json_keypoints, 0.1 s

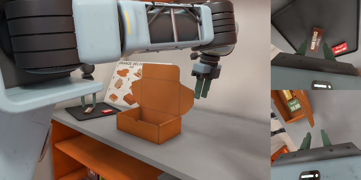R 652 -151 179, -2 18 -98, 100 -9 -4, 34. L 534 462 44, -1 0 -100, 68 -73 0, 50. Base. Camera -78 -561 361, 67 71 -20, 73 -69 -1
{"right": {"points": [654.6, -172.3, 297.5, 624.9, -148.7, 180.4, 679.0, -153.5, 178.4]}, "left": {"points": [534.5, 462.7, 164.2, 557.7, 436.3, 44.2, 509.9, 487.9, 44.2]}, "base": [0.0, 0.0, 0.000]}

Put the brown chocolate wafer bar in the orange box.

{"right": {"points": [654.9, -172.2, 297.3, 625.1, -148.5, 180.2, 679.3, -153.4, 178.1]}, "left": {"points": [532.9, 461.8, 143.7, 556.4, 435.4, 23.8, 508.6, 487.0, 23.7]}, "base": [-0.1, 0.0, 0.000]}
